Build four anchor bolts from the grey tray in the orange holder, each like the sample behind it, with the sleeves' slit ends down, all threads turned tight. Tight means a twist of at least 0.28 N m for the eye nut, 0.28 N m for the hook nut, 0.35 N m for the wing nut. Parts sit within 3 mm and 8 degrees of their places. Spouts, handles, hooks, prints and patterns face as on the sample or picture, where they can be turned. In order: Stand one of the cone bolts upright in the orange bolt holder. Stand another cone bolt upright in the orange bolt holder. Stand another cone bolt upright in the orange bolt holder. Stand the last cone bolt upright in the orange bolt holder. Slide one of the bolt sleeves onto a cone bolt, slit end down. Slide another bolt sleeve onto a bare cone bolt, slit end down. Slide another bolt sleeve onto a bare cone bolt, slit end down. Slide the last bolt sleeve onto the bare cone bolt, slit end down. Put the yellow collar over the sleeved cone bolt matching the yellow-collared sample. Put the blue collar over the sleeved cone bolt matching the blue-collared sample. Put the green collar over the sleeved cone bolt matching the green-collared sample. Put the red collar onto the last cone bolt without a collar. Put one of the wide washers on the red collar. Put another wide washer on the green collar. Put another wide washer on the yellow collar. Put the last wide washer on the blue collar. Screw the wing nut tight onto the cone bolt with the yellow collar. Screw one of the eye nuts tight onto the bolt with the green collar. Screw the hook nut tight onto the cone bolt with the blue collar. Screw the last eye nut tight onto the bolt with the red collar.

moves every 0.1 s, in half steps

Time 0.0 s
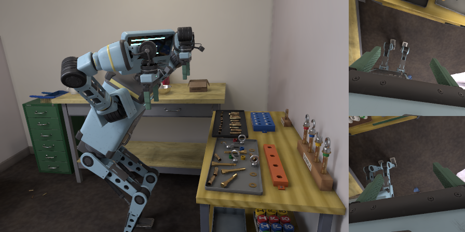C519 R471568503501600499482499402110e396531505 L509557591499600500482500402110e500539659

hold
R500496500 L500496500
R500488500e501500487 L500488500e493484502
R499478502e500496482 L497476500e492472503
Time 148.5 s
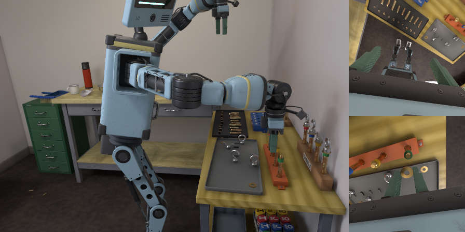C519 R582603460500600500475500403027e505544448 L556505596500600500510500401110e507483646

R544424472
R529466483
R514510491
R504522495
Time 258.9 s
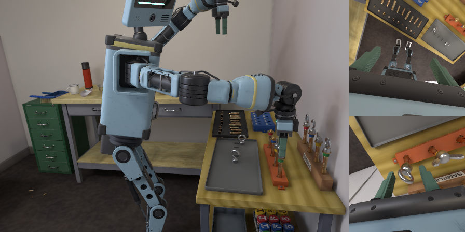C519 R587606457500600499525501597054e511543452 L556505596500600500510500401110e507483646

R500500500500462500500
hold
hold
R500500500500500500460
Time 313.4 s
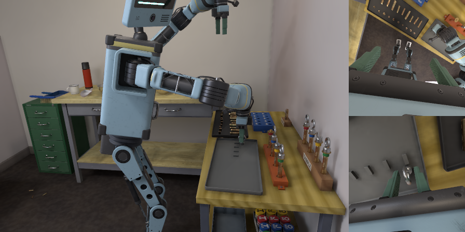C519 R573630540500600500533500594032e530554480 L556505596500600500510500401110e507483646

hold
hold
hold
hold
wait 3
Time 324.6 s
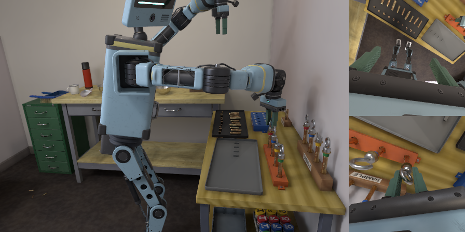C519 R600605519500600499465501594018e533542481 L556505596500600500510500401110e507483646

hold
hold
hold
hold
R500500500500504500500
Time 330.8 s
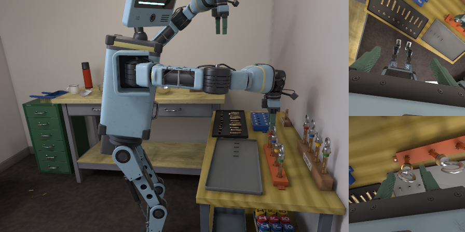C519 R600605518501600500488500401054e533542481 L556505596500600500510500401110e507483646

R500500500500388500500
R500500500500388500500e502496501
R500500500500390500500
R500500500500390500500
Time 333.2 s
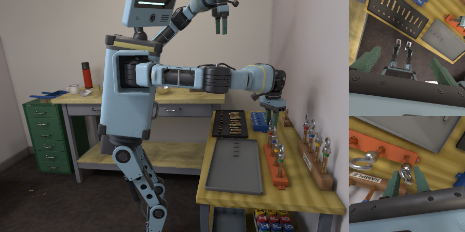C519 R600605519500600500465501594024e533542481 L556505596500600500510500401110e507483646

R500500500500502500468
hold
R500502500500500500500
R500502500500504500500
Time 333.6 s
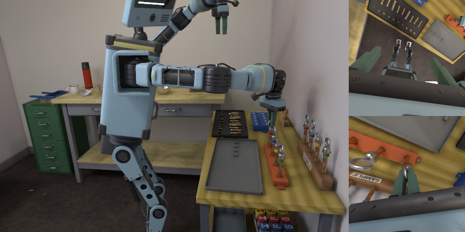C519 R600605518500600500466501594007e533542481 L556505596500600500510500401110e507483646

R500502500500524500500
R500502500500550500500
R500502500500580500500
R500502500500602500500
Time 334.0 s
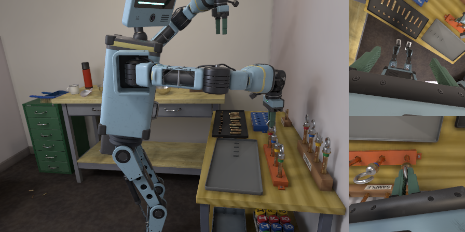C519 R600605519500600500510500600007e533542481 L556505596500600500510500401110e507483646

R500502500500610500500e500496500
R500502500500612500500
R500502500500612500500
R500502500500610500500
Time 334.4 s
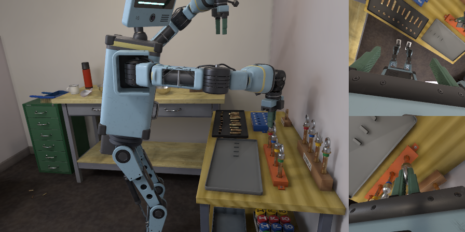C519 R600605519501600500580500561007e533542481 L556505596500600500510500401110e507483646

R500502500500612500500e500498500
R500502500500612500500
R500502500500612500500
R500502500500610500500
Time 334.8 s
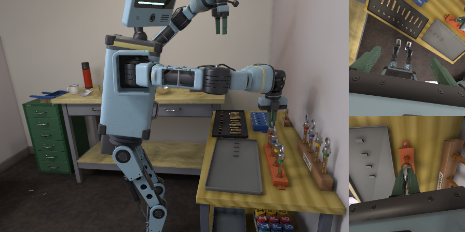C519 R600605519501600500598499483007e533543481 L556505596500600500510500401110e507483646

R500502500500610500500e500496500
R500502500502612501500
R500502500502612501500
R500502500500612500500
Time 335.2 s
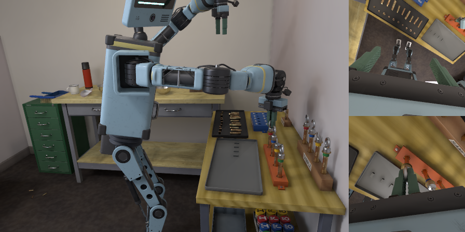C519 R600605519501600500555499416007e533543481 L556505596500600500510500401110e507483646

R500502500500612500500e500498500
R500502500500612500500
R500502500502612501500
R500502500502612501500
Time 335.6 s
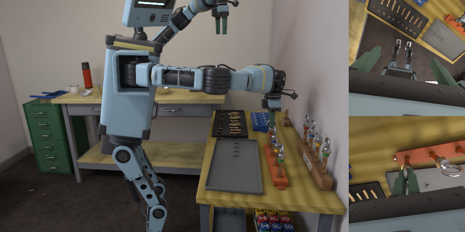C519 R600605518501600500475500403007e533543481 L556505596500600500510500401110e507483646

R499502502500612500500e500498500
R499502502500612500500
R499502502500610500500
R500502500502610501500e500500500
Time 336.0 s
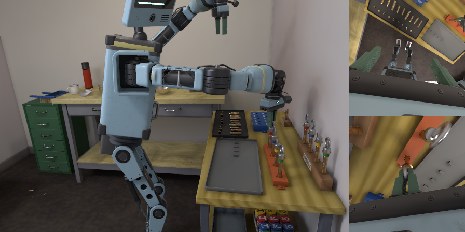C519 R600605518501600499412500452007e533543481 L556505596500600500510500401110e507483646

R500502500502612501500
R500502500500612500500
R499502502500612500500
R499502502501608498500e498498499
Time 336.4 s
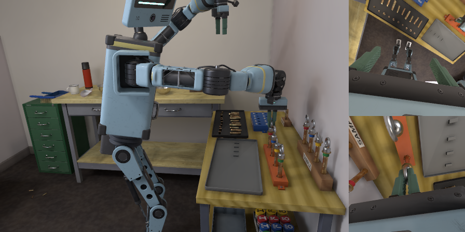C519 R600605518500600499405501533007e533543481 L556505596500600500510500401110e507483646

R500502500501592498500
R500502500502568501500
R500502500500538500500
R500500500500512500500
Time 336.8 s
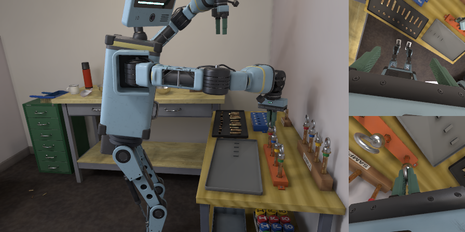C519 R600605518501600499427501568007e533543481 L556505596500600500510500401110e507483646

hold
hold
R500500500500500500540
R500500500500500500540
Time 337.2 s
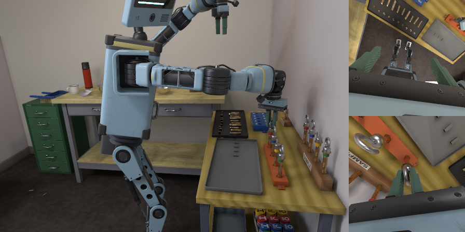C519 R600605518500600500427501568022e532543481 L556505596500600500510500401110e507483646

R500500500500500500540
hold
hold
hold
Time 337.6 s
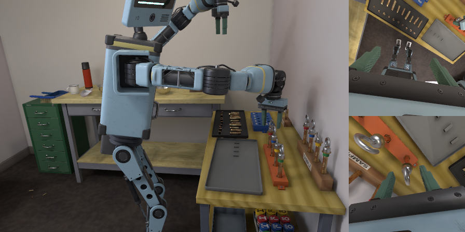C519 R600605518500600500427501568055e532543481 L556505596500600500510500401110e507483646

R500502500500496500500
R500502500500474500500
R500500500500448500500
R500500500500420500500e501496498
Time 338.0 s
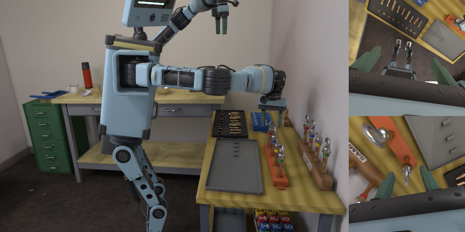C519 R600606518500600500411500546055e532543481 L556505596500600500510500401110e507483646

R500500500500400500500
R500500500500392500500
R502498501500390500500e500496500
R500500500500388500500
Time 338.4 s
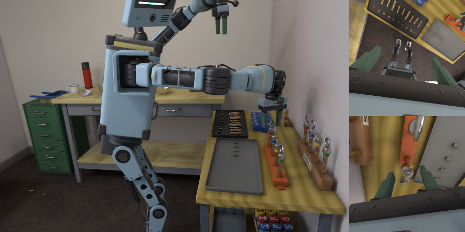C519 R600606519500600500405500469055e533543481 L556505596500600500510500401110e507483646

R500500500500388500500
R500500500500390500500
R500500500500390500500e500496503
R500500500500388500500
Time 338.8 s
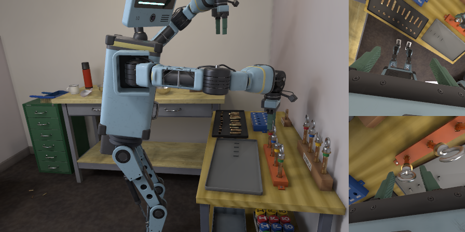C519 R600605518501600500458500409055e533543481 L556505596500600500510500401110e507483646

R500500500500390500500
R499504502499388502500e502500501
R500500500500388500500
R500498500500388500500
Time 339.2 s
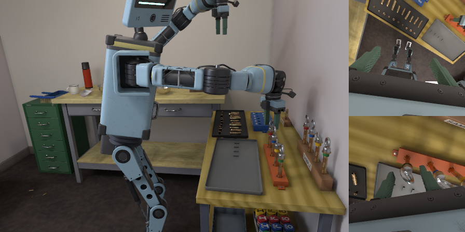C519 R600606518500600500538500408055e533543481 L556505596500600500510500401110e507483646

R501498498500388500500e499496502
R500500500500388500500
R500500500500388500500
R500502500500390500500
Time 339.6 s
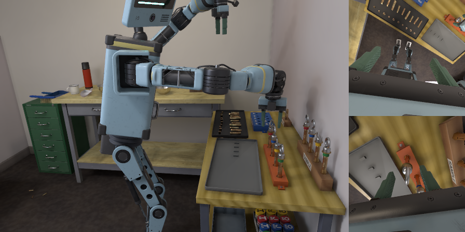C519 R600606519500600500594500466055e533543481 L556505596500600500510500401110e507483646

R500500500500388500500e500496500
R500500500500388500500
R500500500500388500500
R500502500500388500500e500498500
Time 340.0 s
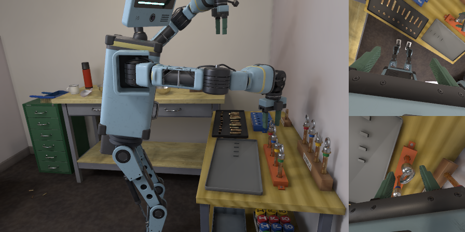C519 R600606519500600500589500546055e533543482 L556505596500600500510500401110e507483646

R500500500500388500500
R500498500500390500500
R500500500501390498500
R500500500501388498500e498496499
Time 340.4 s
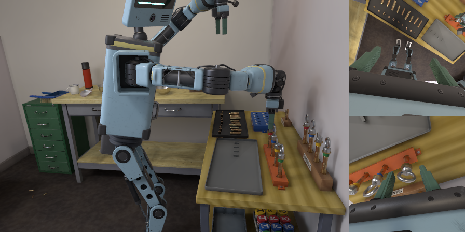C519 R600606519500600500527500596055e533543481 L556505596500600500510500401110e507483646

R500500500500392500500
R500500500500408500500
R500504500500432500500
R501500498500462500500
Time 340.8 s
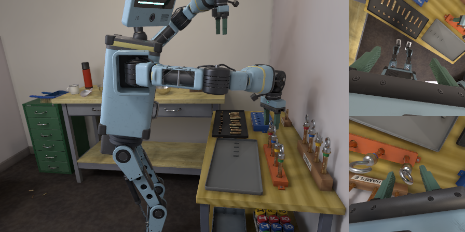C519 R600606519500600500467500594055e533543482 L556505596500600500510500401110e507483646

hold
hold
hold
R500500500500500500460
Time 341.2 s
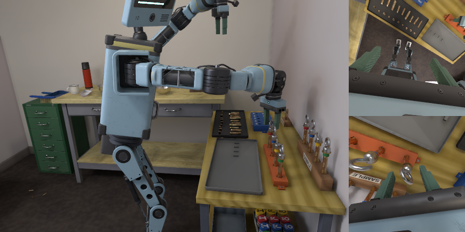C519 R600606519500600500465500594054e533543482 L556505596500600500510500401110e507483646

R500500500500500500460
R500500500500500500460
R500500500500500500468
hold
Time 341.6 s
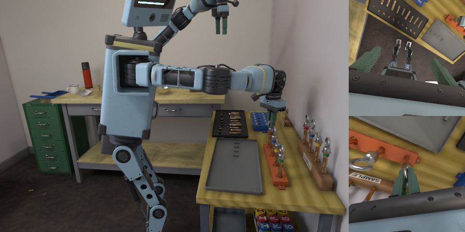C519 R600606518500600500465500594007e533543482 L556505596500600500510500401110e507483646

hold
hold
hold
R500500500500514500500
R500500500500538500500
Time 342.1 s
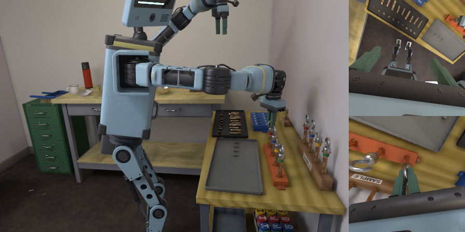C519 R600606518500600500472500596007e533543482 L556505596500600500510500401110e507483646

R500500500500566500500e500494497
R500500500500592500500
R500500500500606500500
R500500500500612500500
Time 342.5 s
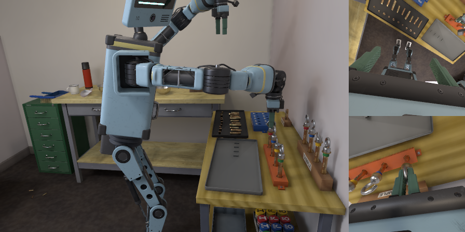C519 R600606518500600500539500592007e533543481 L556505596500600500510500401110e507483646

R500500500500612500500e500498500
R500500500500612500500
R500500500500612500500
R500500500500610500500e500498500
